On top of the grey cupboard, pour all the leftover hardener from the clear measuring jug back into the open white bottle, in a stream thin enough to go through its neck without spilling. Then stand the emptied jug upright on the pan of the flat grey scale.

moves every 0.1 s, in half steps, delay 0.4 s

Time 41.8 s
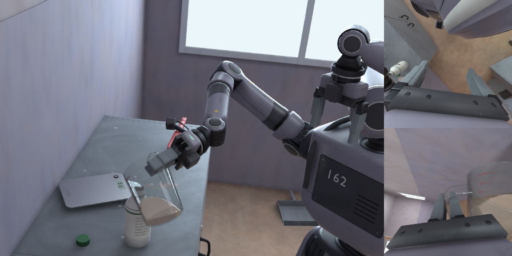C524 R484643499429517431477586545014e533619607 L590612503500600500565501424094e651587480

R496498509495500497500
R497498505497500497500
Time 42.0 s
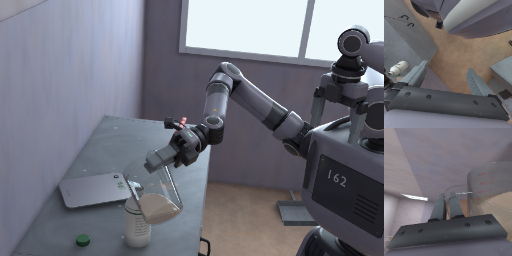C524 R483642501430516431479588542014e533620609 L590612503500600501565501424094e651587480

R499496504
R499496504498500498500
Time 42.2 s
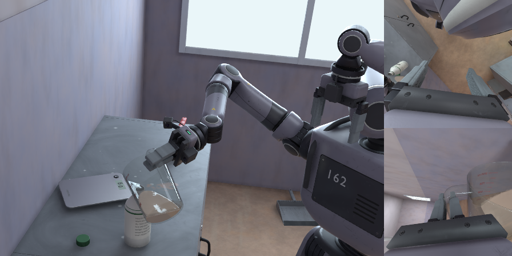C524 R482642503430514430481591538014e533623612 L590612503500600500565501424094e651587480

hold
R500498500498500500500
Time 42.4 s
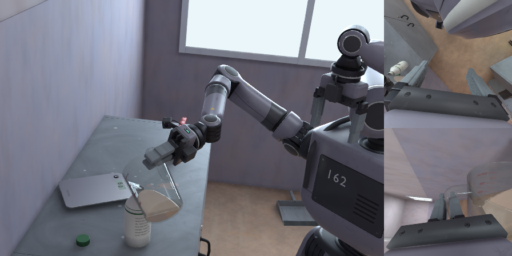C524 R482642504430513430481591536014e533624613 L590612503500600500565501424094e651587480

R500496500
R500496502498500498500
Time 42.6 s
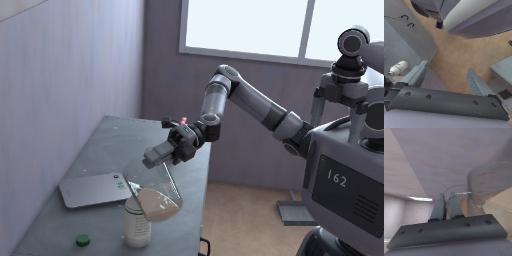C524 R481642505430514430483592535014e533624614 L590612503500600501565501424094e651587480

hold
R498498502498500498500
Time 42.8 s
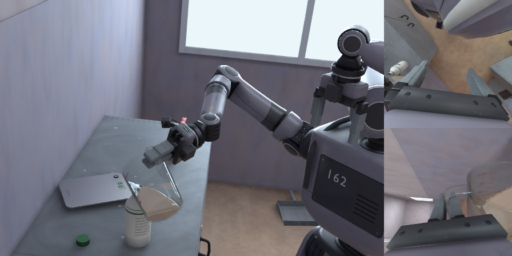C524 R481641505430513429483592534014e533624614 L590612503500600500565501424094e651587480

R498498502
R498496502
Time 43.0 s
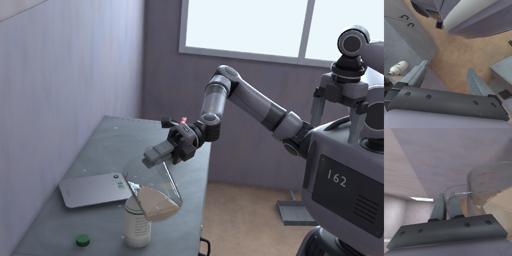C524 R481641505430513429483592534014e533624614 L590612503500600500565501424094e651587480

R500496502498500498500
R500496502
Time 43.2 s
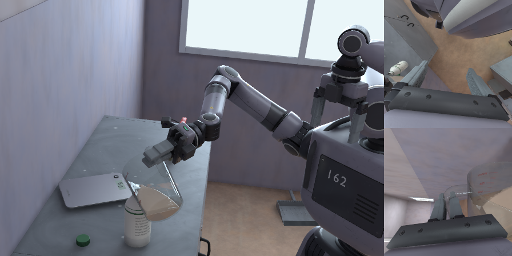C524 R481641505430513429483593533014e533624614 L590612503500600500565501424094e651587480

R500498502498500498500
hold
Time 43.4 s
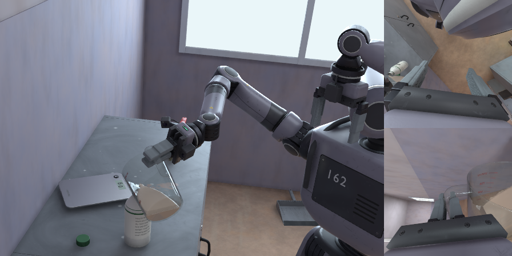C524 R481641506431513429484593533014e533625615 L590612503500600500565501424094e651587480

R500496502
R500496502498500498500
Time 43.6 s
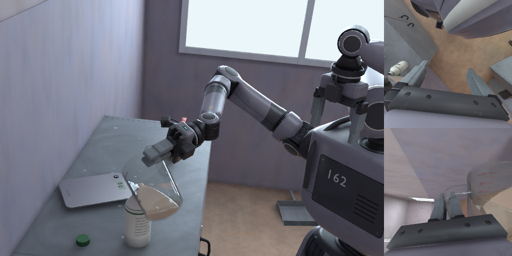C524 R481641506431512429484593532014e533625615 L590612503500600500565501424094e651587480

R498496502
hold
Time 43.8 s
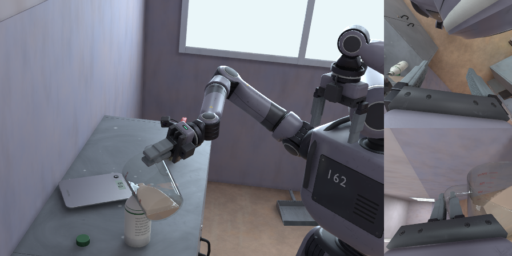C524 R481640506431512429484594532014e533625615 L590612503500600500565501424094e651587480

R498496502498500500500
R500496502498500498500
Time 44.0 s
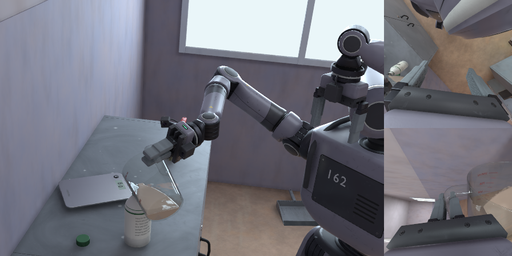C524 R481640506431512429485594531014e533625615 L590612503500600500565501424094e651587480

R500496502498500498500
hold
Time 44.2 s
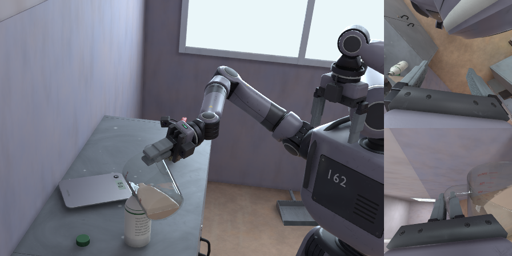C524 R481640506431512429485594530014e533625616 L590612503500600500565501424094e651587480

R498498502498500498500
R498498502
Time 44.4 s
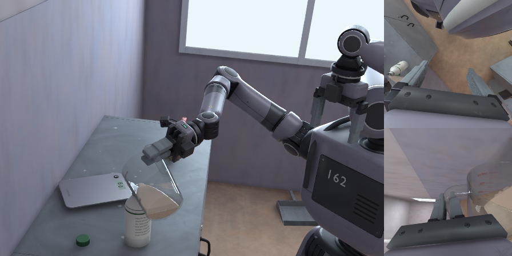C524 R480640507431511429485594530014e533626616 L590612503500600500565501424094e651587480

R498496502498500498500
R498496502
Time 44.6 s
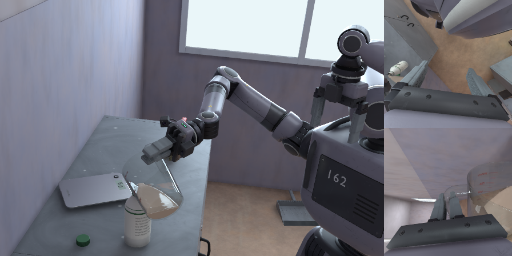C524 R480640507431511429486595529014e533626616 L590612503500600500565501424094e651587480

R499496504498500498500
hold
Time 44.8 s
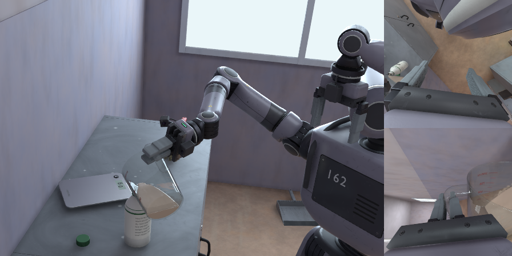C524 R480639507431511429486595528014e533626616 L590612503500600500565501424094e651587480

R498496502498500498500
R498496502
